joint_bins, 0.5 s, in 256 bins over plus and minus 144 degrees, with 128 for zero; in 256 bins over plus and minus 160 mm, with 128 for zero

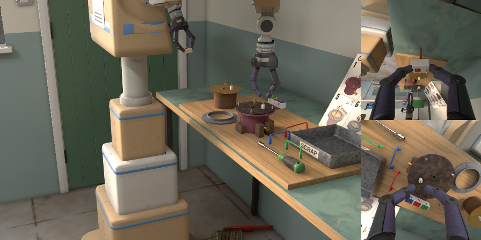R joints 100 47 -120 105 -67 0 30, 367 -340 159, 0 -1 -100, -46 89 -1, 17, tips 0 -19 145, 0 15 145. L joints 84 71 -91 124 -59 6 -23, 331 269 219, 13 -46 -88, 97 26 0, 31, tips 0 24 146, 0 -23 146. Torso joints 626. Base. Camera -440 -1599 591, 34 88 -34, 93 -37 -1

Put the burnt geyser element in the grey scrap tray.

125 128 128 126 130 126 127 40 128 128 128 128 128 128 128 128 128 128 128 128 128 32 128 128 128 128 128 128 128 128 128 128
